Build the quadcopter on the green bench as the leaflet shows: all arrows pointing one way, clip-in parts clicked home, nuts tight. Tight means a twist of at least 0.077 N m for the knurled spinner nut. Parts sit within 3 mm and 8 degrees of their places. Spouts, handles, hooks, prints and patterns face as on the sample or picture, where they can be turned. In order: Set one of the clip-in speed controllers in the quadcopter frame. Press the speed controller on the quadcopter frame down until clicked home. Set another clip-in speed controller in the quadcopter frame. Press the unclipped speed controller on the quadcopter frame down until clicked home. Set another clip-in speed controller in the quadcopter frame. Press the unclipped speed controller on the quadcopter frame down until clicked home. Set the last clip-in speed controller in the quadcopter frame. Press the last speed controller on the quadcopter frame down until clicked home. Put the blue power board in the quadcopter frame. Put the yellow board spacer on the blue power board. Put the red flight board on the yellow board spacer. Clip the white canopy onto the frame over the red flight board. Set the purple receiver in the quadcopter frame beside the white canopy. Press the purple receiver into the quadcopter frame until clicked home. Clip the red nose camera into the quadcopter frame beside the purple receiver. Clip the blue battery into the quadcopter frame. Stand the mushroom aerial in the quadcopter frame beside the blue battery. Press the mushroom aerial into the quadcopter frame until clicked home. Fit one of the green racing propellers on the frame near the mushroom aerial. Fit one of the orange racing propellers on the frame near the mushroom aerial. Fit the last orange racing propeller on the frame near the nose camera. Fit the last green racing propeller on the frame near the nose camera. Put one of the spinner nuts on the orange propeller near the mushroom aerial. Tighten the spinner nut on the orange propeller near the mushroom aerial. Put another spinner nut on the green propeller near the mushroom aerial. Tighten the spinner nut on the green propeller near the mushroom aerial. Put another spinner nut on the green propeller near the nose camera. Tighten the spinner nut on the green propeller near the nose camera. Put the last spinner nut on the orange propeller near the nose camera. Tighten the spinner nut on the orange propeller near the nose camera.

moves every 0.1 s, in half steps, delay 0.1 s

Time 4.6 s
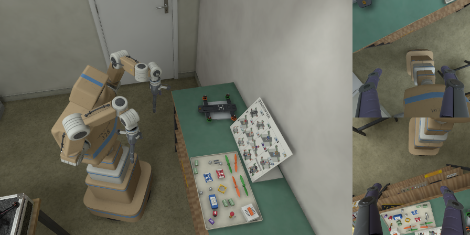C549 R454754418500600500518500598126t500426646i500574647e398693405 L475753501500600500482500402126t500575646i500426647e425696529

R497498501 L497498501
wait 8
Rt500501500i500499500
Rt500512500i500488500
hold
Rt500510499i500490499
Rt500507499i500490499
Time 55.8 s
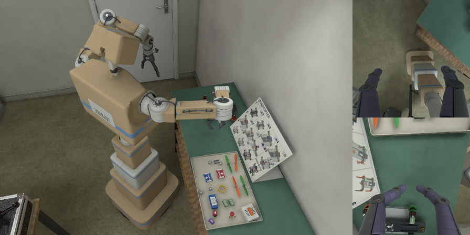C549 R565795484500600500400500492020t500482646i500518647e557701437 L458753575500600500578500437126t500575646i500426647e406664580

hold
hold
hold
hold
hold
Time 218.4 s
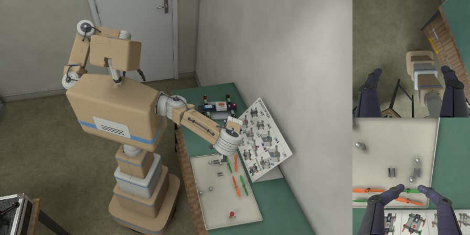C549 R569800430500600501487499599028t500477646i500522646e555699387 L433753559500600500594500467126t500575646i500426647e382663546

R506496387e435488452
R507496390
R507496390498498499500
R507496390
R504496386e474472489
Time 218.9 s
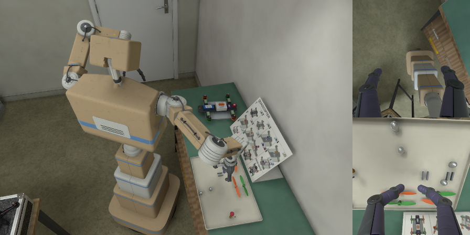C549 R572799401499600501486499599028t500477646i500522646e539695375 L433753559500600500594500467126t500575646i500426647e382663546

R505496389e494460503
R506494387500498500500
R506494395
R505494401499498497500
R504496414
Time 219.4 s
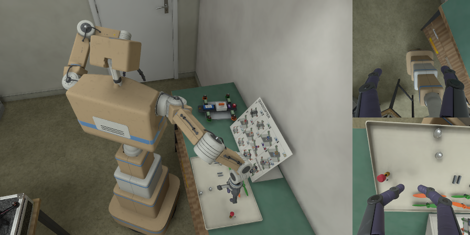C549 R574799372499600501484499599028t500477646i500522646e535689374 L433753559500600500594500467126t500575646i500426647e382663546

R503500432
R503506448
R500510468
R498512483
hold
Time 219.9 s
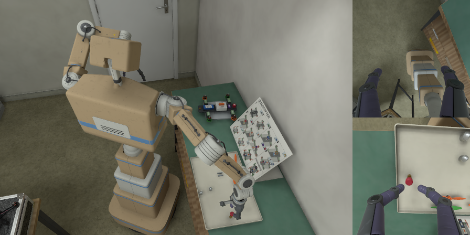C549 R575800355500600501484499599028t500477646i500522646e536693374 L433753559500600500594500467126t500575646i500426647e382663546

R497500498
hold
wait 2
R498498499
R498502499
R497512498
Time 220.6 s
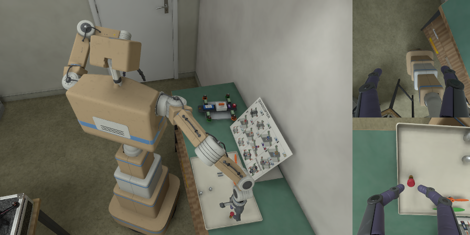C549 R575801355500600501484499599028t500477646i500522646e537694374 L433753559500600500594500467126t500575646i500426647e382663546

R497520498
R497522501
R497520501
R498516499
R497508498t500505500i500495500
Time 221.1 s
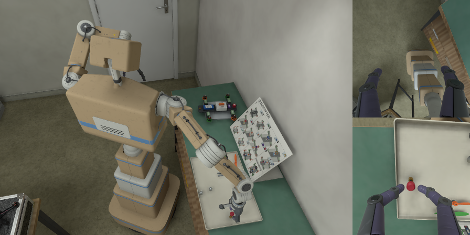C549 R575807355500600501484499599028t500477646i500522646e538698374 L433753559500600500594500467126t500575646i500426647e382663546

hold
Rt500505500i500495500
Rt500505500i500495500
Rt500505500i500495500
Rt500502499i500496499
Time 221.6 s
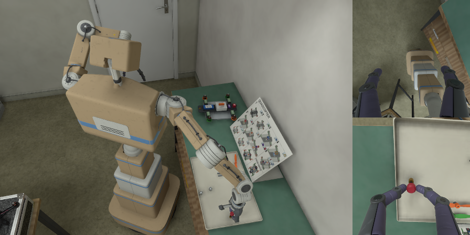C549 R575808355500600501484499599018t500483646i500517647e538699374 L433753559500600500594500467126t500575646i500426647e382663546

Rt500506497i500490496
Rt500510496i500484493
Rt500510496i500484493
R498498503t500511496i500484494
Ri500484494
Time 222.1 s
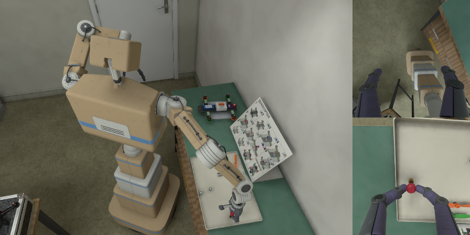C549 R575808354500600501484499599015t500484646i500515646e538699374 L433753559500600500594500467126t500575646i500426647e382663546

R499498502
R498498499
hold
hold
R497484501
R497470501
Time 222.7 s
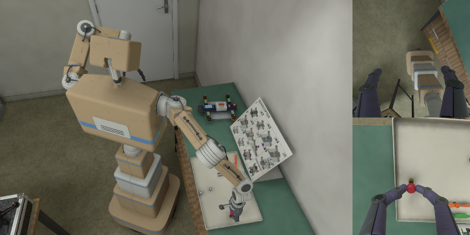C549 R575808355500600501484499599015t500484646i500515646e538699374 L433753559500600500594500467126t500575646i500426647e382663546

R496462511
R494464526e490474497
R491474550e490480497
R491484574500502500500e492484498
R489492593
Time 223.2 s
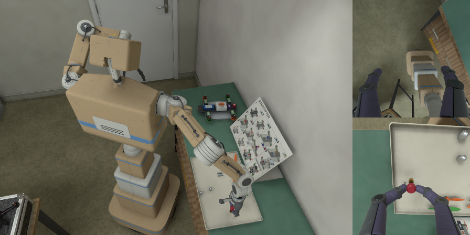C549 R574801361500600500484500599015t500484646i500515646e535692373 L433753559500600500594500467126t500575646i500426647e382663546

R487494604
R486494606
R487494608502502501500
R486494610
R487494613
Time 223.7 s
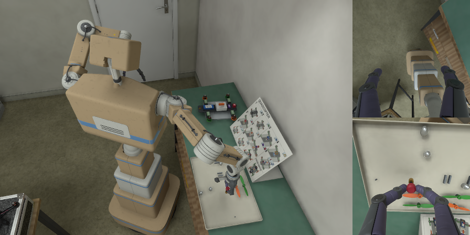C549 R572800387500600500485500599015t500484646i500515646e536689374 L433753559500600500594500467126t500575646i500426647e382663546

R488494611e541516522
R488494611500502500500
R487494608
R486492610
R487492608502502501500
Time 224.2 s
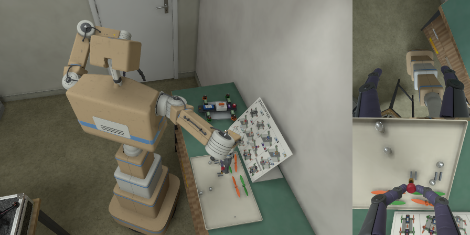C549 R569799417500600500486500599015t500484646i500515646e548693382 L433753559500600500594500467126t500575646i500426647e382663546

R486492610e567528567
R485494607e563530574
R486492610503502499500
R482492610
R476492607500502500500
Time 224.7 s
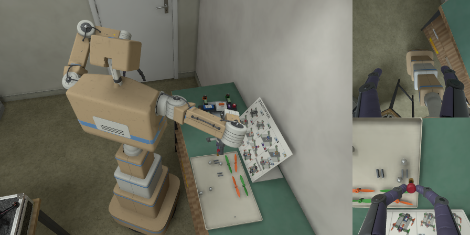C549 R566798446500600501488499599015t500484646i500515646e565699400 L433753559500600500594500467126t500575646i500426647e382663546

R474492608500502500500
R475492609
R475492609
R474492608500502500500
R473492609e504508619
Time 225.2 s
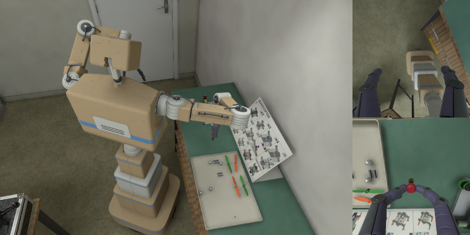C549 R560797475500600500489500599015t500484646i500515646e576705429 L433753559500600500594500467126t500575646i500426647e382663546

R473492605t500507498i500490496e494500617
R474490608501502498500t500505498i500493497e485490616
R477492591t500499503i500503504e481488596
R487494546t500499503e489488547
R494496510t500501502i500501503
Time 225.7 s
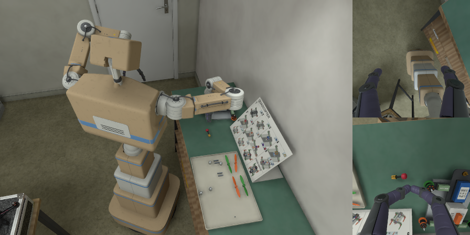C549 R554795503500600500491500600000t500492644i500505644e574705458 L433753559500600500594500467126t500575646i500426647e382663546

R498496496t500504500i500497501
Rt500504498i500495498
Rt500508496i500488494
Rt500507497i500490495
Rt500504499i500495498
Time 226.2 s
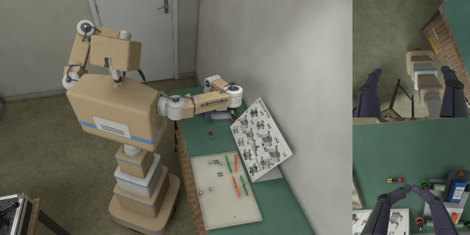C549 R554795504500600500491500600000t500493646i500506646e573704460 L433753559500600500594500467126t500575646i500426647e382663546

hold
Rt500503499
R499496497500498500500t500502498i500496498
R499500497499490502500t500496499i500503499
R502504497499478506500t500488500i500512500
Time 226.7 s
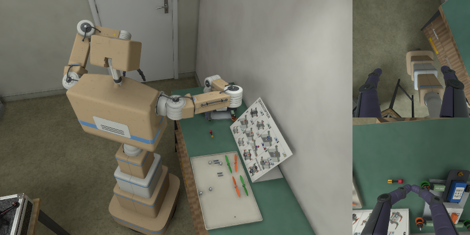C549 R554795504500600500490500600000t500493646i500506646e573704459 L433753559500600500594500467126t500575646i500426647e382663546

R504508493498462511500t500485501i500516501
R508512491496450514500i500514501
R510514492492442518500t500494500
R510518492489438519500t500498500i500503500
R511520490486436520500
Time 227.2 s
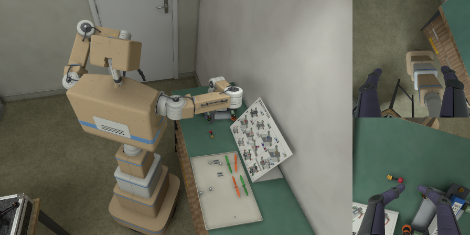C549 R556798503490599495456500590028t500477646i500522647e573705460 L433753559500600500594500467126t500575646i500426647e382663546

R512522488484436519500
R511522490480434518500e459508585
R508520491479436516500
R506516494480434511500
R502514492480436507500
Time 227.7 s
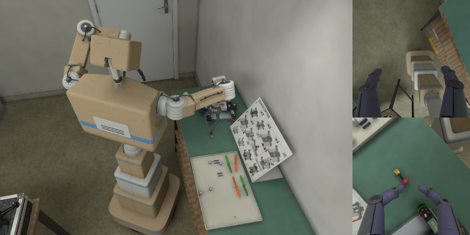C549 R559805500482594471414500551029t500477646i500523647e566707476 L433753559500600500594500467126t500575646i500426647e382663546

R499514490481434505500
R496512491483438502500
R495508492488442500500
R497506494494452499500
R498504492497466498500
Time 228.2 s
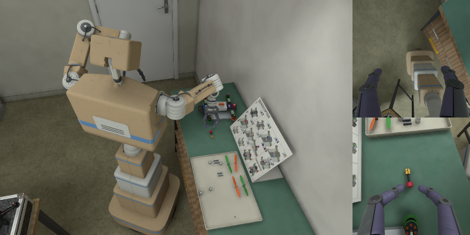C549 R560809498501587451400499497029t500477646i500523647e552712492 L433753559500600500594500467126t500575646i500426647e382663546

R497500494499482497500
R498498496501492498500
hold
hold
hold
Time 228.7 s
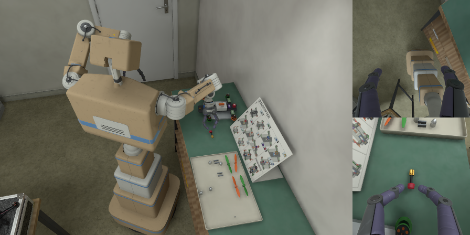C549 R560810497510587451402500480029t500477646i500523647e551711493 L433753559500600500594500467126t500575646i500426647e382663546

R497496498
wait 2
R498494496
hold
R498496496
hold
R497500498
R498512496
R499522495500502500500
